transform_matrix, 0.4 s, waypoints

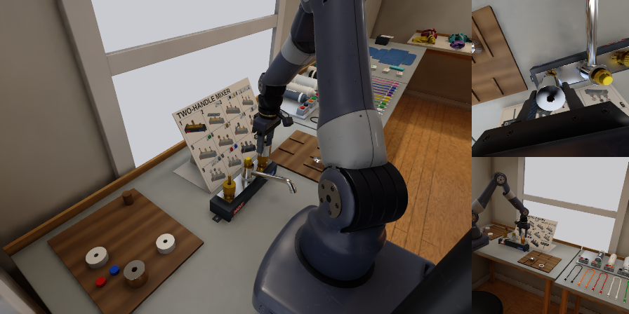R 395 -276 141, 0 0 -100, 0 100 0, 49. Base. Camera 56 388 655, 45 -65 -61, -81 -59 3
matrix: -1.000 0.002 0.001 0.395 0.002 1.000 0.002 -0.276 -0.001 0.002 -1.000 0.141; gripper: 0.049
base: 0.000 0.000 0.000

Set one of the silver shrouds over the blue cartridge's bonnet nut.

matrix: -1.000 0.002 0.000 0.395 0.002 1.000 0.005 -0.276 0.000 0.005 -1.000 0.137; gripper: 0.039
